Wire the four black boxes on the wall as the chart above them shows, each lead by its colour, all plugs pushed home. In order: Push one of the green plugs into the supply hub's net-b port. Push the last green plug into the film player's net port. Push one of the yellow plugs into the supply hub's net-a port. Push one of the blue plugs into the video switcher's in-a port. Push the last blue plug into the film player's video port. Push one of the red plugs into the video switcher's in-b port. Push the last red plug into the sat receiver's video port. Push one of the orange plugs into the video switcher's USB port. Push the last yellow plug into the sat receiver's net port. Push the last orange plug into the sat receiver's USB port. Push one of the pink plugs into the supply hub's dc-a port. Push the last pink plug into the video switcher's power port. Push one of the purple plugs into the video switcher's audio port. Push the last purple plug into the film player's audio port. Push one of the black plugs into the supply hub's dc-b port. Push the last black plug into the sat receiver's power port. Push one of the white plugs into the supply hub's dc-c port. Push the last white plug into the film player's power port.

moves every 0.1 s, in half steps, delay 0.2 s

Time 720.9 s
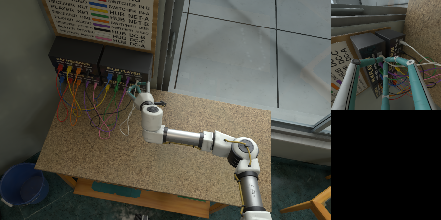C564 R490780417477555580443559443006t500485700i508501699m494503699e592744327

R496504502535520494500
R496504504535520494500
R497504506529518494500
R497502506524514495500
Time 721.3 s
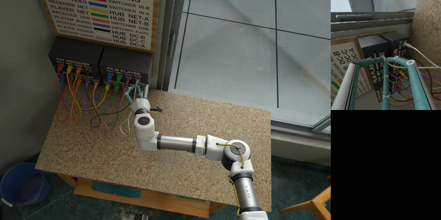C564 R490780418487541590440569460007t500485700i508501699m495504699e586749326

R499502504517510496500
hold
hold
hold
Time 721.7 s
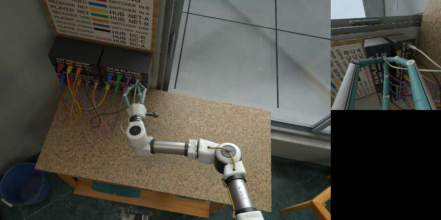C564 R490780418496528596440576476007t500485700i508501699m495505699e580752324

hold
hold
hold
hold
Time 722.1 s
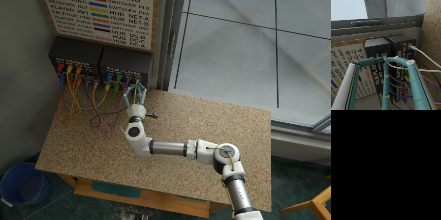C564 R490780418497526596439576477007t500485700i508501699m495504699e579753324

R500496508
R502496510
R503496514
R505496518
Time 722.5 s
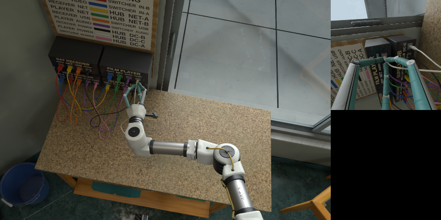C564 R490780418497526596439576477007t500485700i508501699m495505699e579753324

R507496520503502500500
R507496522
hold
R505496515
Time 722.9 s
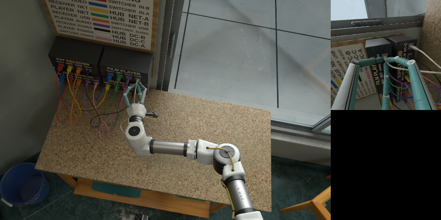C564 R490779419497526597439576478007t500485700i508502699m494505699e579753324

R505496515i488495496
hold
Ri488494496m511497496
hold
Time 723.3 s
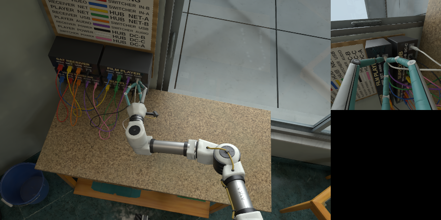C564 R490779420497526597439576478007t500485700i508503698m494504699e579753324

hold
hold
hold
R503496514i505504502m492503501
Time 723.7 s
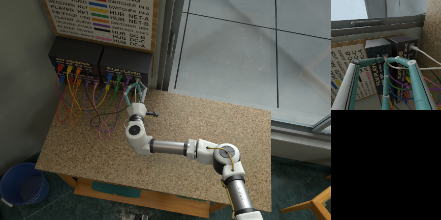C564 R490779420497526596439576478007t500485700i508503698m495504699e579753324

R503496511i506505502m490504501
R502496504i507505502m490504501
R494498489
R493492472i500500499m501500500
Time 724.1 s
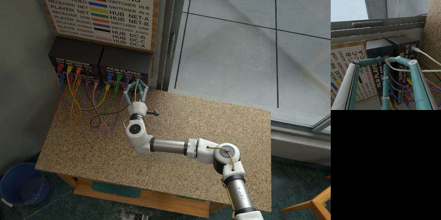C564 R492779422498526597439576478016t500485700i512507700m487507699e579752324

R495488463
R499482450i498499500e514496502
R500474438m501499500
R499466421
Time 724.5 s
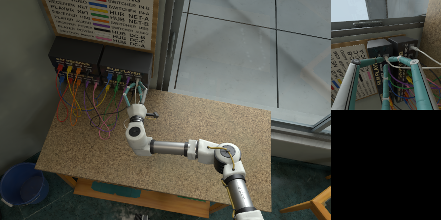C564 R491778417498525597439576479018t500485700i514508699m486508700e580753324

R500460411
R500458408
R502460412
R501466428
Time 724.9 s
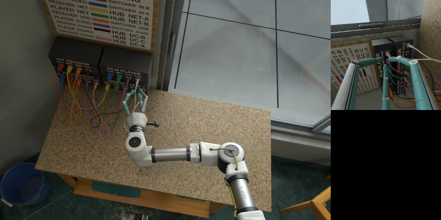C564 R491772404497525597439576478017t500485700i513508700m487507700e583752325

R500476446e499496501
R499486469
hold
hold
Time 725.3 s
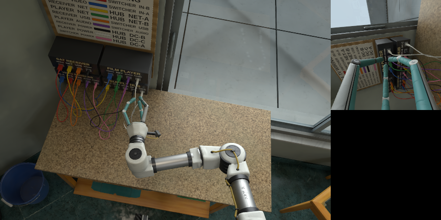C564 R492767392497525597439576478017t500485700i513508700m487507700e584753325

hold
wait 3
R491490498500496497500
R486482498501490493500
R476468497501480487500
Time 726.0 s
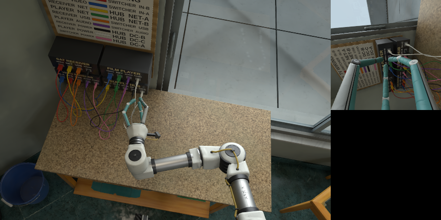C564 R492767391498525597439576479017t500485700i513508700m487507700e584752325

R470460497502472483500
R464452497500468479500
R462450500500466476500
R459446501500464476500
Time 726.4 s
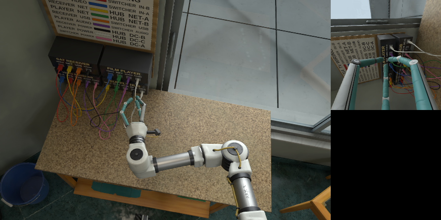C564 R488762391490525596446580474017t500485700i513508700m487507700e586748326

R459446501500462476500
R459446498500462476500
R460448499500462476500
R459452501500462476500
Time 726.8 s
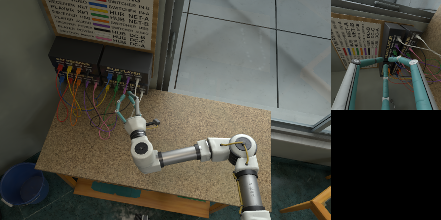C564 R481754391473527592465587464017t500485700i513508700m487507700e590737329

R459460501500462476500
R459468501500464476500
R459474501502464477500e514434499
R456476501502462477500
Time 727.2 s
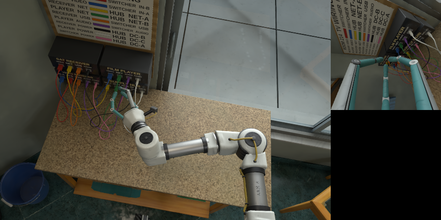C564 R473746391458532585487591460017t500485700i513508700m487507700e594726330

R458478502500462476500
R458480502500462476500
R458480502500464476500
R459482501499466477500
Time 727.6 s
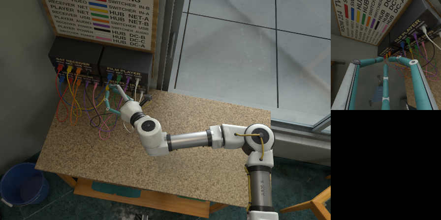C564 R465742390445538574510591460017t500485700i513508700m487507700e595714330

R462482500500468479500
R470486500499474483500
R479490500499482489500
R486494498500490494500
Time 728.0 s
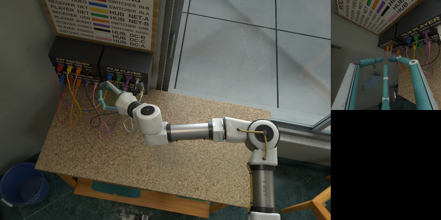C564 R458740390437546562530589465017t500485700i513508700m487507700e593701328

hold
hold
hold
hold
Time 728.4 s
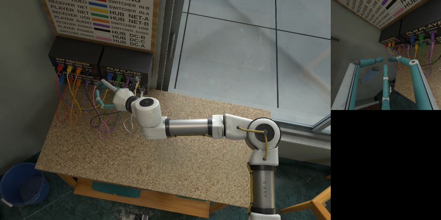C564 R455739390434549557537587468017t500485700i513508700m487507700e591696327

hold
hold
hold
hold
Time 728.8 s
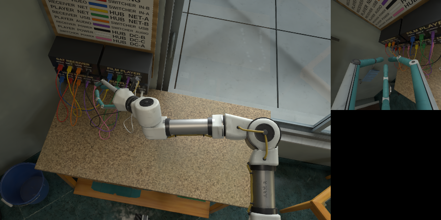C564 R455739390434549556537587468017t500485700i513508700m487507700e591696327

hold
hold
hold
hold
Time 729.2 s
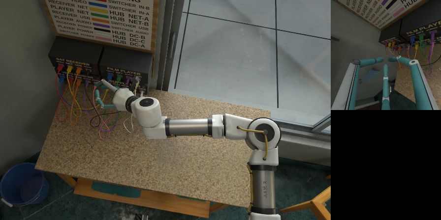C564 R455739390434549557537587468017t500485700i513508700m487507700e591696327

done
